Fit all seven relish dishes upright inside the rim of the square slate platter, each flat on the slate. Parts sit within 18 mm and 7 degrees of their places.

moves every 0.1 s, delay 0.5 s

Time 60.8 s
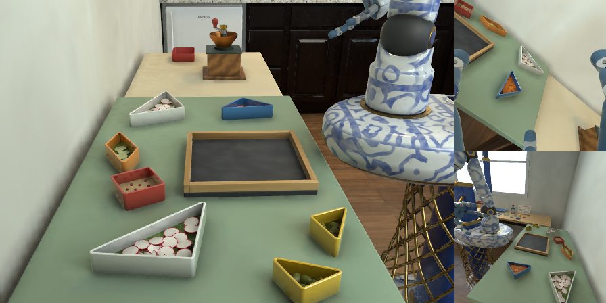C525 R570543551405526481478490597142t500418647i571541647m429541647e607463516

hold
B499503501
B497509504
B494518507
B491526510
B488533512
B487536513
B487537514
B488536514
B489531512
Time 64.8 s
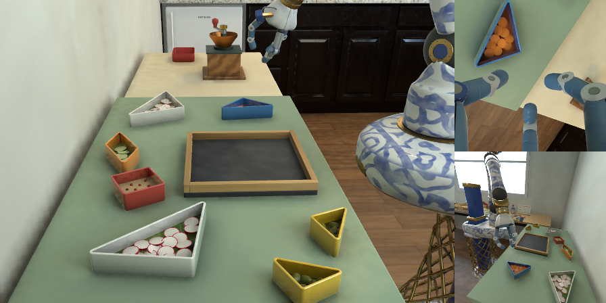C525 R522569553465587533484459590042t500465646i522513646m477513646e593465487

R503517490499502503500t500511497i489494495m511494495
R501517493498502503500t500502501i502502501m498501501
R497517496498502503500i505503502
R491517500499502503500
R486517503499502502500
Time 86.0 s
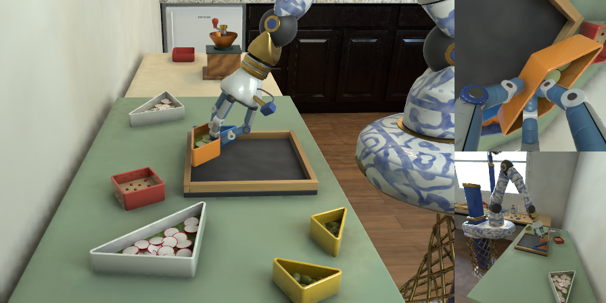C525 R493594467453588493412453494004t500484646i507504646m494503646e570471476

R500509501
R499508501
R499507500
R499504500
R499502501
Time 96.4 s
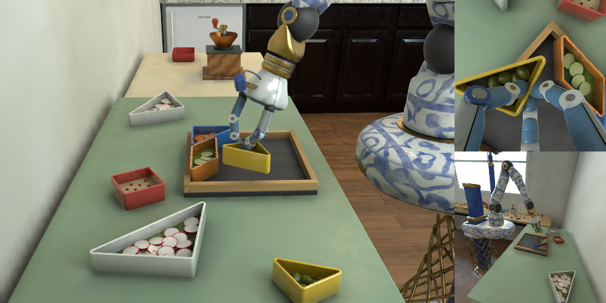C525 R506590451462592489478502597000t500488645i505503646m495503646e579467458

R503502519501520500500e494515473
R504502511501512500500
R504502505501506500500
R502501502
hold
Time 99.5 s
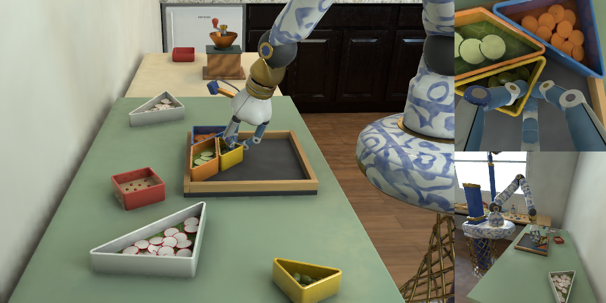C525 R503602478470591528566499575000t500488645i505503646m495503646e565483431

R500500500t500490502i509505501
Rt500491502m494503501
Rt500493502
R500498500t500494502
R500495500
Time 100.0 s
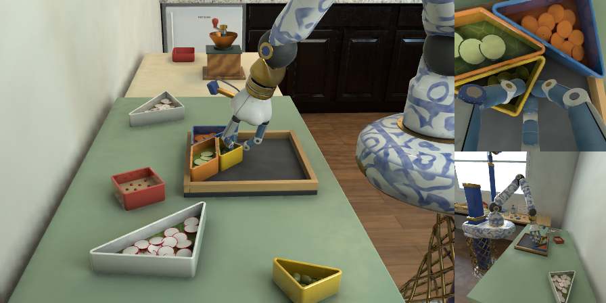C525 R503603478470591528566499575007t500484645i508505646m492505645e565483431

R500488500t500501500
R500482500t500504499i502500500m499501500
R500482498500499499500t500507499
R497485495500497498500t500502499i499499499m501499499
R488491485500492497500t500506498i492495496m508495497
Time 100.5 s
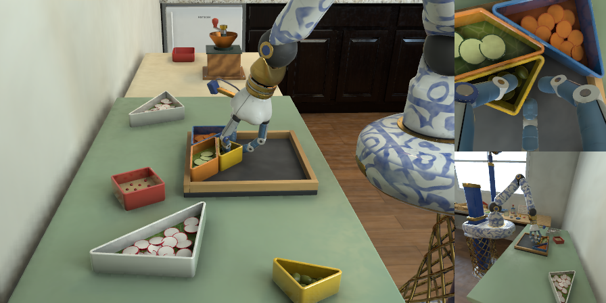C525 R503602478470591528566499575028t500472647i516510647m483510646e566482431

R480495473499486495500t500501500i499500500m500499500
R471493460497479496500t500506499i494497498m505497498
R465490450495473499500t500499501i505503502m495503502
R465488446495470501500t500500501
R466488442495468502500t500498501i505503502
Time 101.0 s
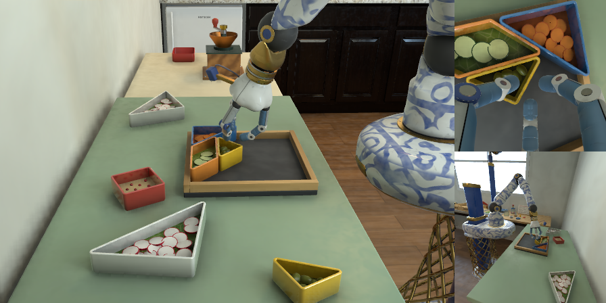C525 R502594477470591527565498576026t500477646i518510646m483510646e571481428

R468492440496468499500
R469497441498468494500
R469504440500467487500
R471510442500468483500
R476512449499471483500
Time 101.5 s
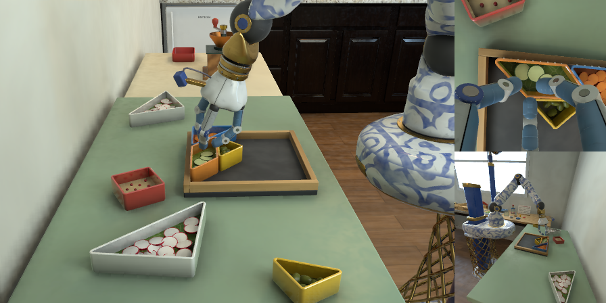C525 R485589451467594507522500598023t500480646i517509646m483510646e568481430

R481510456498473484500
R485507463496477488500
R487506469494481492500
R492503480494487496500
R497501490496493498500
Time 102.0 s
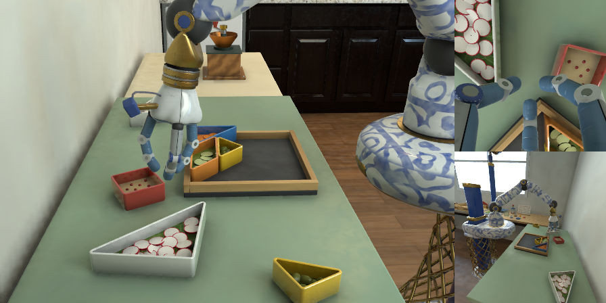C525 R470591421486599493469503595026t500479646i518510647m482510646e553495428

R499500496
R499500499
hold
hold
R502502502
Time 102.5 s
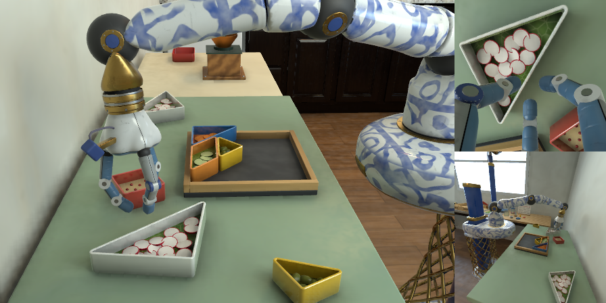C525 R464595402511599488437516576026t500479646i518510647m482510647e535524432

R504506504
R506512506
R507518507501499500500
R505521505
R502520502
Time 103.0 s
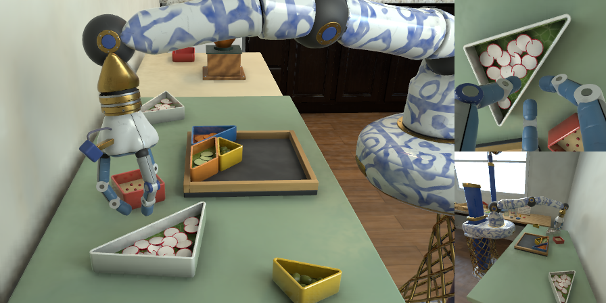C525 R464595401512598486436518574026t500479646i518510647m482510647e534526433

R500515500
R500508500
R500503500
hold
hold
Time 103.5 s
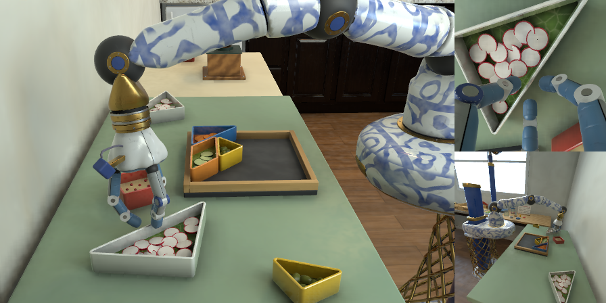C525 R466604404512598487435518574026t500479646i518510647m482510647e536522431

Rt500505500i495497500m504498500
hold
Rt500505500i495497500m504498500
Rt500505500i495497500m504497500
Rt500501500i495497500m504498500
Rt500499500i495497500m505497500
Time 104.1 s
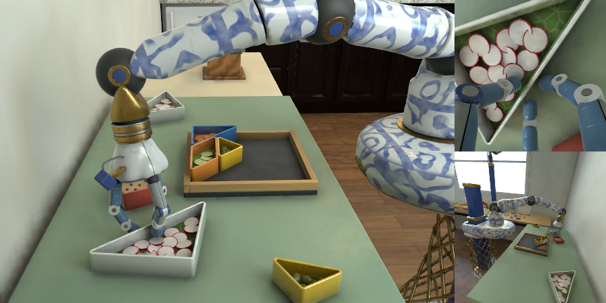C525 R466607404512598487435518574026t500479646i518510647m482510647e535524431

Ri495497500m505497500
Ri495497500m505497500
Ri495497499m505497500
Rm505497500
Rt500512495i484491490m514492491
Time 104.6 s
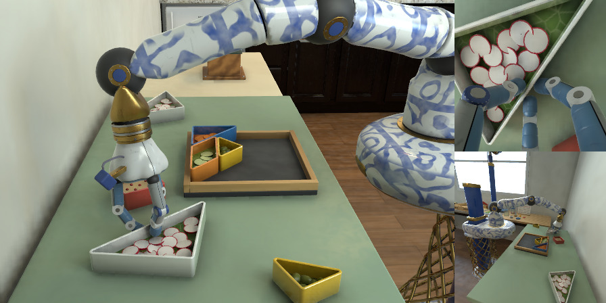C525 R466607403512598487435518574012t500485647i511506647m487507647e535524431

Rt500524487i472484476m527485477
Rt500531479i464480462m535481463
Ri464480463m533481465
Rt500530480m534481466
R500497500
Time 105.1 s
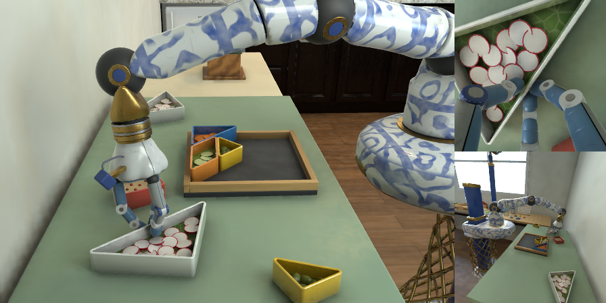C525 R466607404512598487435518574006t500483647i507503648m493504648e535524431

R500494501
R501490501m533481465
R501486501t500528481
R500481500
R500478500
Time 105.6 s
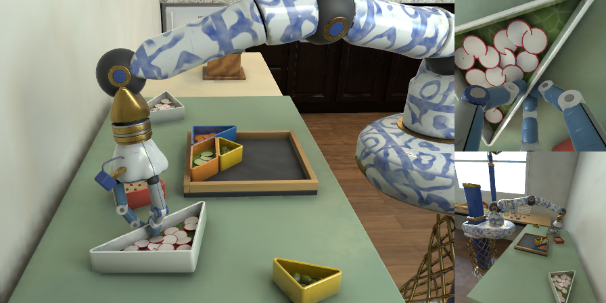C525 R466608404512599488435517574000t500487645i505503646m495503646e535524430

R501478501
R501482501
R500487500
R500492500
hold
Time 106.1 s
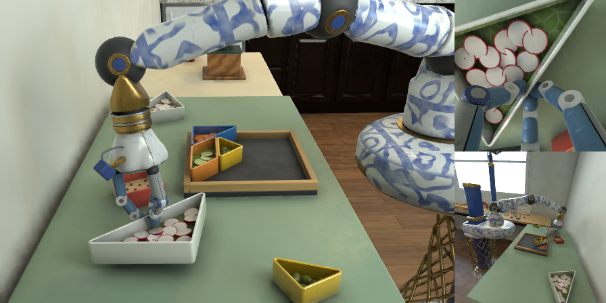C525 R466602404512599488435517574000t500487645i504503646m495503646e536522431

hold
hold
R501498501
R502496502500498501500
R505495503501495503500e510486492
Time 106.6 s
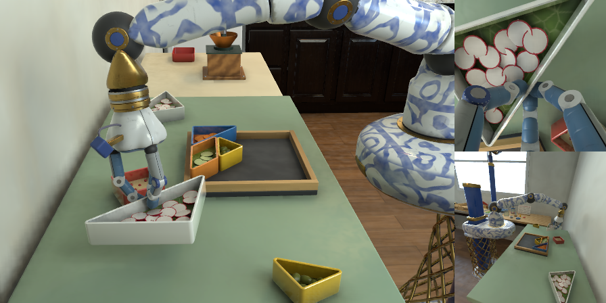C525 R466594404512599488435517574000t500487645i504503646m495503646e537518431

R507494505502491505500
R510492508502485506500
R513490512501479505500
R517490515501475504500
R520491518500471503500
